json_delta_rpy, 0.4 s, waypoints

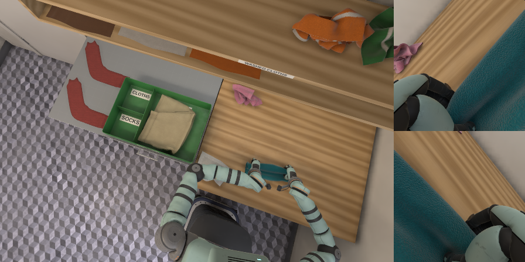R 538 -222 795, -5 -1 -100, 99 15 -6, 18, tips 13 31 103, 17 61 105, 4 61 105. L 509 -48 794, -6 -1 -100, -99 -13 6, 17, tips 14 -29 103, 17 -61 105, 4 -57 105. Base. Camera 336 216 2073, 19 8 -98, 36 -93 0

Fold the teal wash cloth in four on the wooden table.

{"right": {"position": {"x": 1.0, "y": -0.5, "z": 0.3}, "rotation": {"roll": -0.8, "pitch": 4.5, "yaw": 0.0}, "grip": 0.27, "thumb": {"thumb_x": -0.6, "thumb_y": -3.4, "thumb_z": 1.0}, "index": {"index_x": -0.1, "index_y": -0.6, "index_z": -0.2}, "middle": {"middle_x": 0.0, "middle_y": 0.9, "middle_z": -1.1}}, "left": {"position": {"x": 0.4, "y": 0.2, "z": -0.2}, "rotation": {"roll": -0.4, "pitch": 4.5, "yaw": 0.0}, "grip": 0.27, "thumb": {"thumb_x": -0.9, "thumb_y": 4.4, "thumb_z": 0.9}, "index": {"index_x": 0.5, "index_y": -0.3, "index_z": -0.1}, "middle": {"middle_x": 0.0, "middle_y": 1.2, "middle_z": -0.3}}, "base": {"forward": 0.0, "left": -0.1, "turn_left": 0.0}}
